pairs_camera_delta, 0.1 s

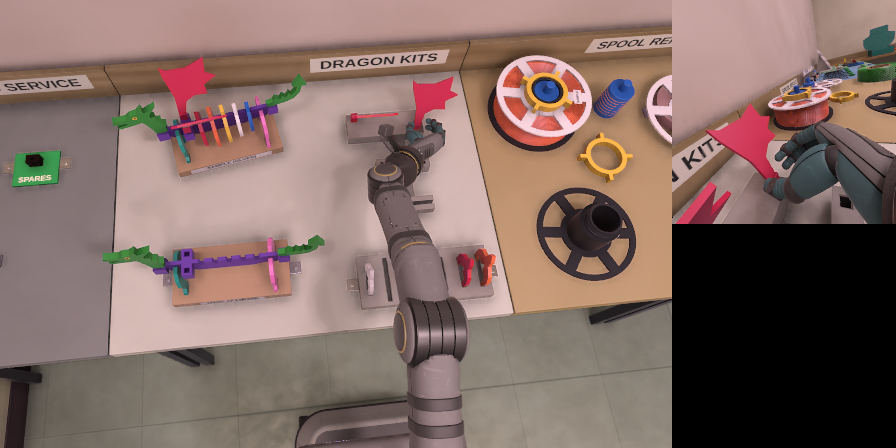R 174 -203 1072, -10 -62 78, 99 -9 6, 23, tips 13 22 105, 18 57 105, 3 57 106. Base. Camera 981, 3 -35 -93

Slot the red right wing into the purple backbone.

position x=-2 y=-4 z=+10 rotation rx=+0.1 ry=-0.1 rz=-0.1 grip=-1 thumb thumb_x=+0 thumb_y=+0 thumb_z=+0 middle middle_x=+0 middle_y=+0 middle_z=+0 | base forward=+0 left=+0 turn_left=+0.0
